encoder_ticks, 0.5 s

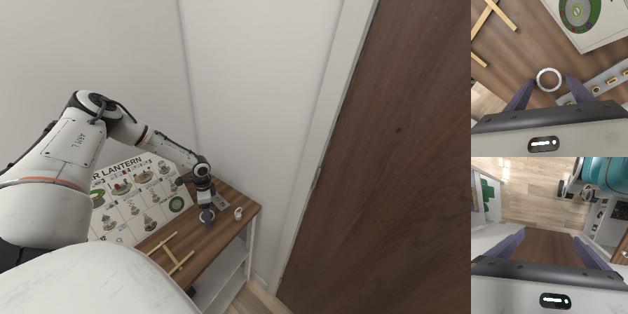R joints 153 69 -115 122 -53 108 -126, 295 -304 376, 0 0 -100, 0 100 0, 128. L joints -61 120 19 98 101 -45 -12, 401 439 13, 0 0 -100, 59 81 0, 84. Torso joints 397. Base. Head 40 32. Camera 139 58 587, 65 55 -53, 64 -77 0
3787,2830,739,3434,1442,3273,615,128,1358,3408,2267,3166,3201,1538,1914,84,397,0,0,2048,2503,2412

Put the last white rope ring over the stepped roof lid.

3787,2830,739,3434,1442,3273,615,128,1359,3408,2265,3169,3198,1540,1917,56,397,0,0,2048,2502,2413
